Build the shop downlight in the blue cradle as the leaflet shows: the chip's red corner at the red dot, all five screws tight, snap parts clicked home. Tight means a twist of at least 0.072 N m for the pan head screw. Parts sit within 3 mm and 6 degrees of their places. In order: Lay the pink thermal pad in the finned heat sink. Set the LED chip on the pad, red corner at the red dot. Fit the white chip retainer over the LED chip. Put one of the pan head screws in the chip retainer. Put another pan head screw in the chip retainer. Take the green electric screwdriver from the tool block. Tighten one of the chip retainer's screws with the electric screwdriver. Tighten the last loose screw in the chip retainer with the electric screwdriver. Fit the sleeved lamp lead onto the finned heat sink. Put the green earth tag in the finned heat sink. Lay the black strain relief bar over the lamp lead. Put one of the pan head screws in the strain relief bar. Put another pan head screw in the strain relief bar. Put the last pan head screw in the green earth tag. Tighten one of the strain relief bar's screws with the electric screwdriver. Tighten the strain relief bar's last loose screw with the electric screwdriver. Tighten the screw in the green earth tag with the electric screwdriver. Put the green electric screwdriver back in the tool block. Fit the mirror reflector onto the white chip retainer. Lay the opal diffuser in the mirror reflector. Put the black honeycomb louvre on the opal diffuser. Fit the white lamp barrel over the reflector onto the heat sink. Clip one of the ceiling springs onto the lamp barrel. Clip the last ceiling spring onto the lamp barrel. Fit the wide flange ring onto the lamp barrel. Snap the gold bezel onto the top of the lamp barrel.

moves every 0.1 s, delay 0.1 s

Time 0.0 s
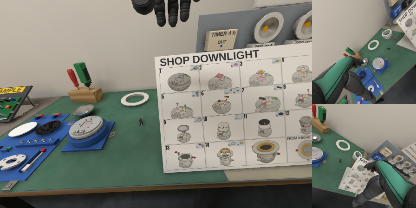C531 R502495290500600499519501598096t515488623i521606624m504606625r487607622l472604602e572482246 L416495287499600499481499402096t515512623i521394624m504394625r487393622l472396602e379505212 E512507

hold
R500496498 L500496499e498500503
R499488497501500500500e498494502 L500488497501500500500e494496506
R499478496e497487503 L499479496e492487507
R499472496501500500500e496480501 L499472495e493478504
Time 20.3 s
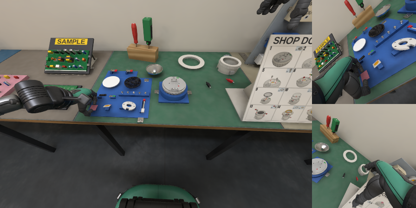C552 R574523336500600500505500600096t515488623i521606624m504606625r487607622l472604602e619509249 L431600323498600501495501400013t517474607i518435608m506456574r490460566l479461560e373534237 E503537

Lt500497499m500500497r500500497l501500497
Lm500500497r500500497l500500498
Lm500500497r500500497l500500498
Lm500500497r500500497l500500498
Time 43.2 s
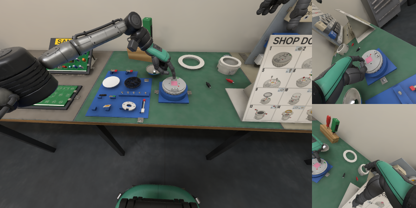C552 R574523336500600500505500600096t515488623i521606624m504606625r487607622l472604602e619509249 L505583358500600499400500505000t533422594i529390622m505460564r490462559l478462554e430537297 E503537

L500506499
L500503498
L499501498
hold
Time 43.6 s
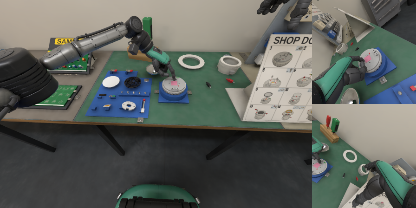C552 R574523336500600500505500600096t515488623i521606624m504606625r487607622l472604602e619509249 L505586357500600499400500505000t533422594i529390621m505460564r490462559l478462554e429538297 E503537

hold
hold
L500495500
L500491500
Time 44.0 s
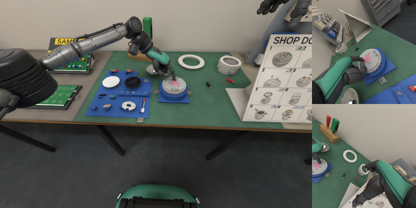C552 R574523336500600500505500600096t515488623i521606624m504606625r487607622l472604602e619509249 L505586357500600499400500505000t533422594i529390621m505460564r490462559l478462554e429538297 E503537

L500488500
L500490500
L500493500
hold
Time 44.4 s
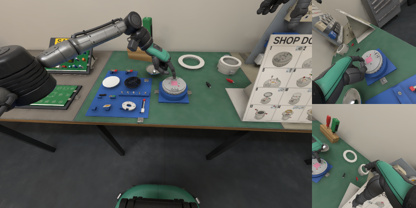C552 R574523336500600500505500600096t515488623i521606624m504606625r487607622l472604602e619509249 L505582357500600499400500505000t533422594i529390621m505460564r490462559l478462554e429536297 E503537

hold
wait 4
L500504500
L500509500
L500511500
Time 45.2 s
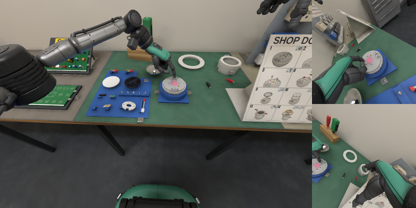C552 R574523336500600500505500600096t515488623i521606624m504606625r487607622l472604602e619509249 L505583357500600499400500505000t533422594i529390621m505460564r490462559l478462554e429537297 E503537

L500509500
L500505499
L499502498
L499500497
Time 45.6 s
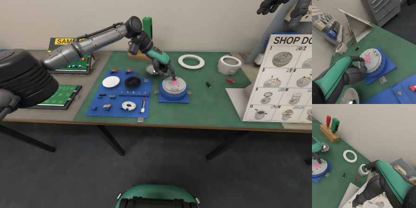C552 R574523336500600500505500600096t515488623i521606624m504606625r487607622l472604602e619509248 L505586357500600499400500505000t533422594i529390621m505460564r490462559l478462554e430538297 E503537

L498500497
L499500498
hold
hold
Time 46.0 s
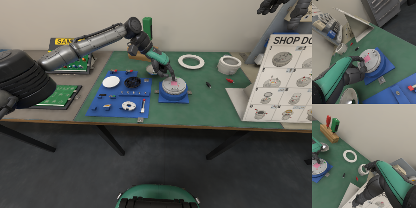C552 R574523336500600500505500600096t515488623i521606624m504606625r487607622l472604602e619509249 L505586357500600499400500505000t533422594i529390621m505460564r490462559l478462554e428538297 E503537

L500495500
L500491500
L500488500
L500490499
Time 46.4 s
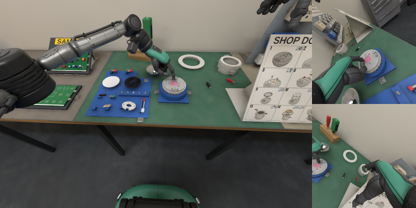C552 R574523336500600500505500600096t515488623i521606624m504606625r487607622l472604602e619509248 L505584357500600499400500505000t533422594i529390621m505460564r490462559l478462554e428537297 E503537

hold
L500497500
L500499500
hold
hold
